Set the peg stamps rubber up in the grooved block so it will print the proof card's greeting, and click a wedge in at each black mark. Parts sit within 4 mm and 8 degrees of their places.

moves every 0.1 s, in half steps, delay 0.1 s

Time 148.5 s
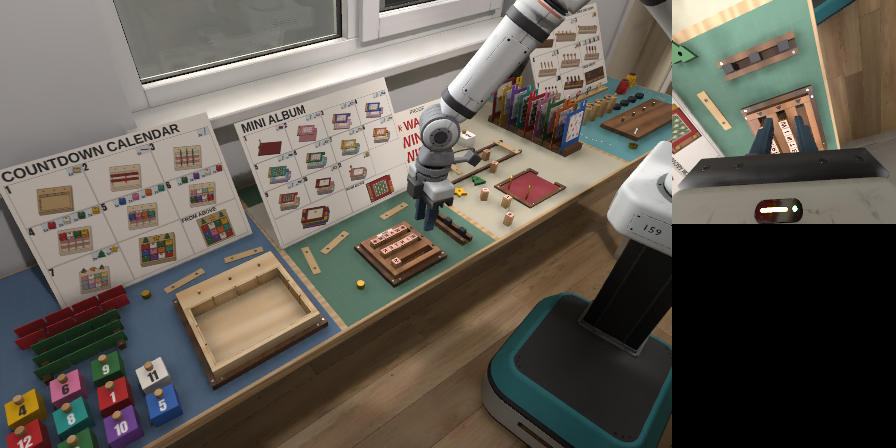C541 R551653429499600500529500404030e606520422

R588500610500540500500
R588500610500540500500
R588502610501540499500
R588504607501538499500
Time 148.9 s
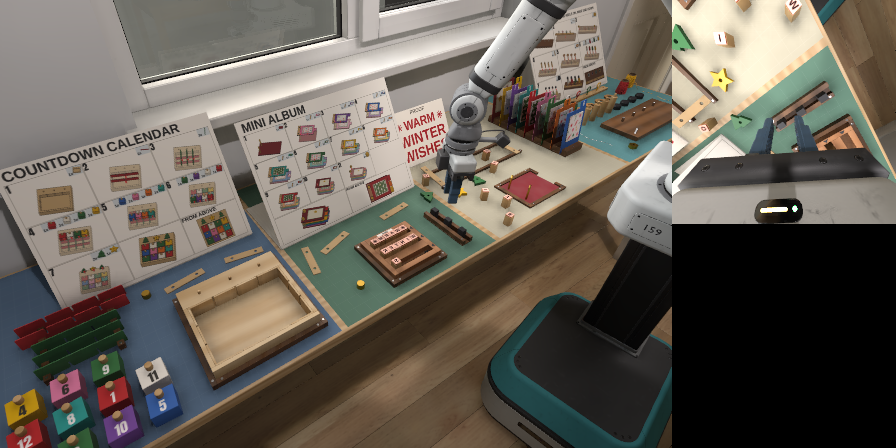C541 R570653453499600499500499400030e615514437

R587506609501538499500
R588510610501540499500
R588514610501540499500
R587514609501538499500
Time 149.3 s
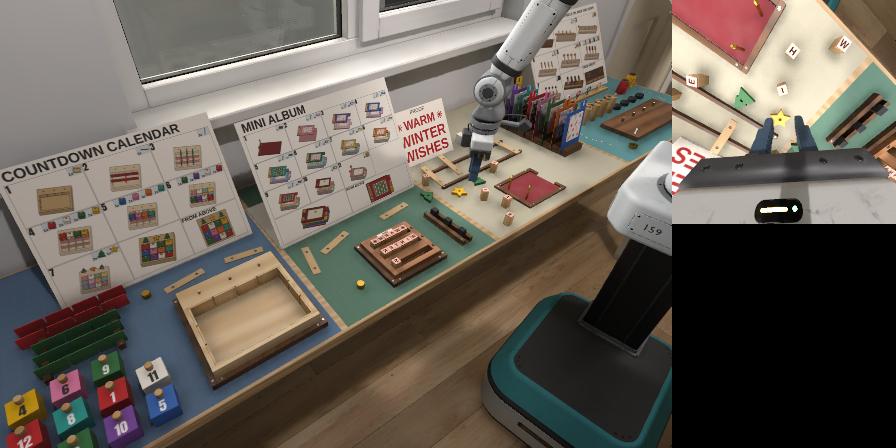C541 R589654476499600500470499404030e624513452

R581512600501534499500
R571512588501530499500
R549508564501522499500
R530506540501514499500
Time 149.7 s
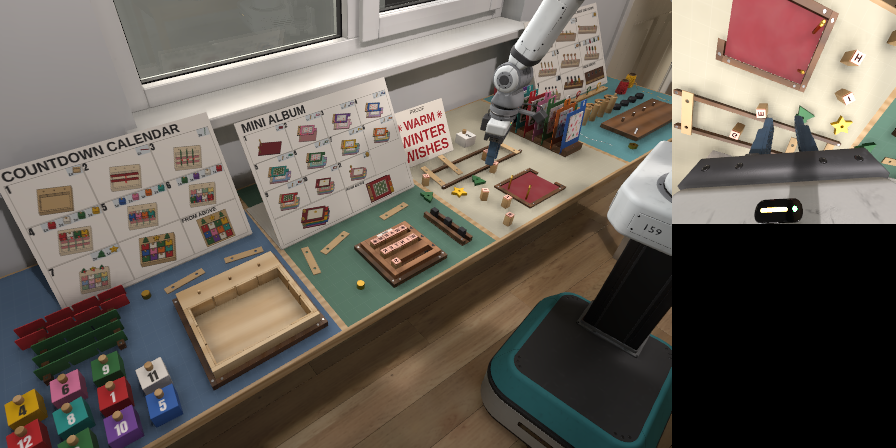C541 R607657497499600500447500415030e634515466

R513502518
R503500506500502500500
R499500501
hold
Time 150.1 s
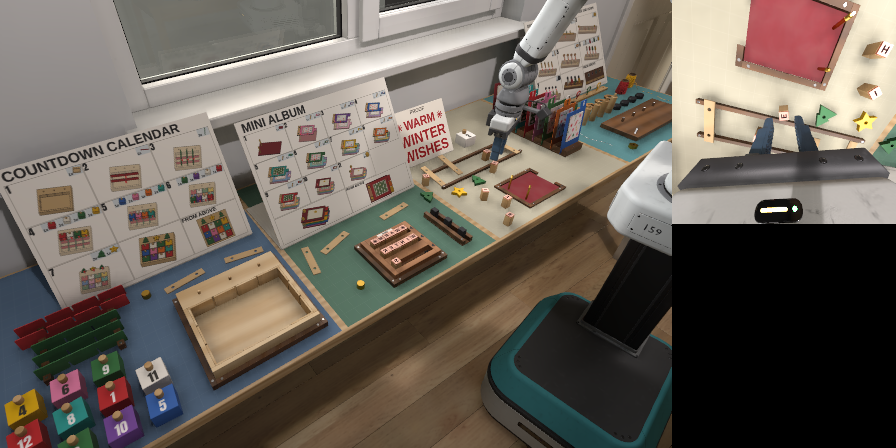C541 R611658502500600500441500419030e636516469

hold
R499510501
R499520501500502500500
R497526500
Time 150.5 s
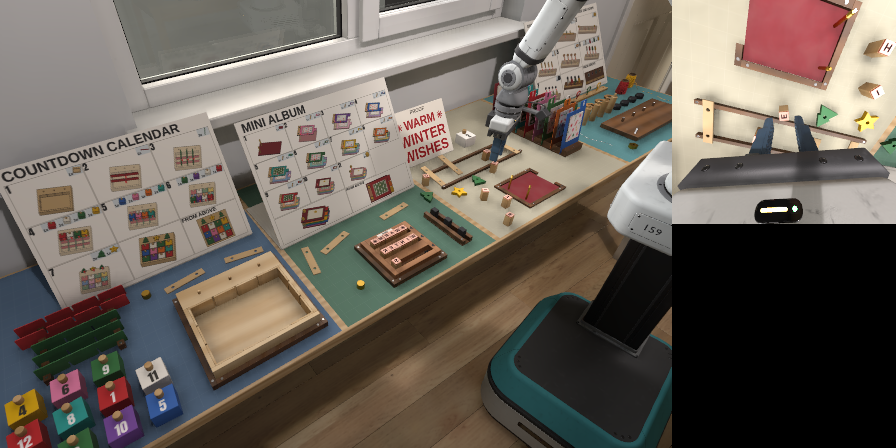C541 R611659503500600500441500419030e636517470

R499526499
R500522500
R500518500
R500510500
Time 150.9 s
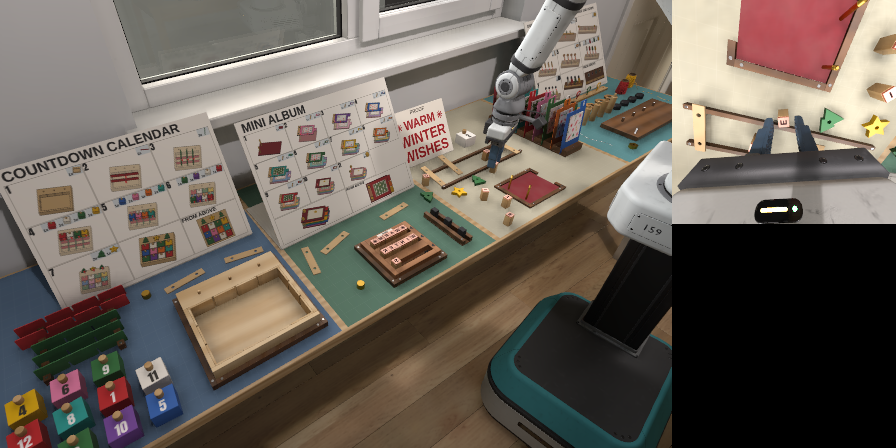C541 R611665503500600500440500420030e634521473

R500504500
R500502500
R500502500500500500477
hold
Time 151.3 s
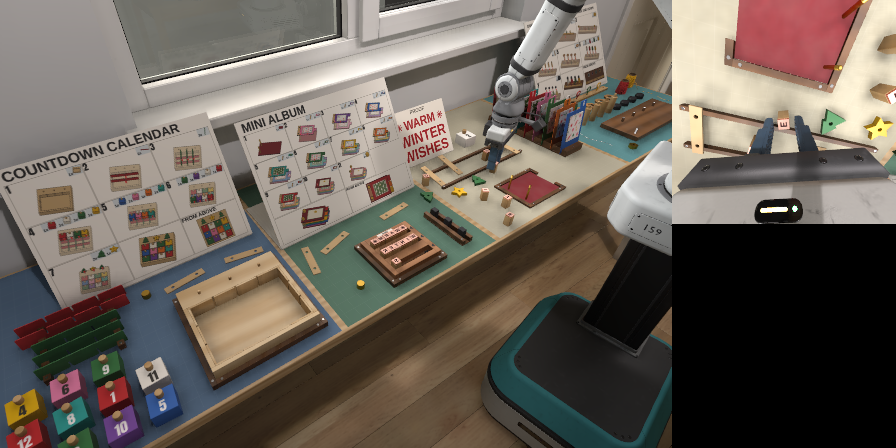C541 R611666503500600500440500420030e633522474

hold
hold
hold
hold
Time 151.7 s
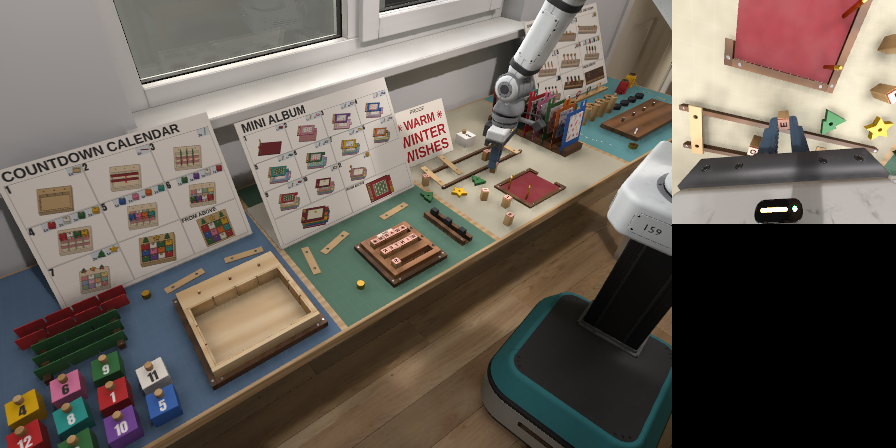C541 R611666503500600500440500420015e633522474

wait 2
R500482500
R499460499
R496428493500504500500
R488406483500510500500
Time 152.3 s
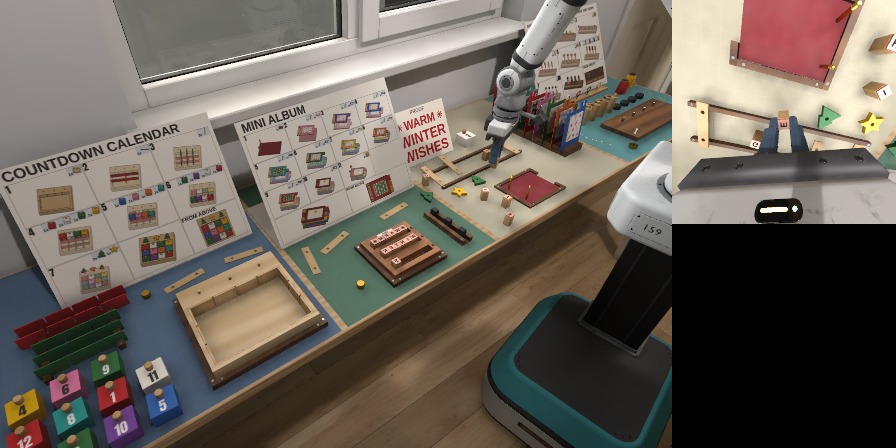C541 R611660502500600500440500420015e634519472

R471410461500522500500
R451432439500536500500
R431462414499550499500
R417486398497558500500
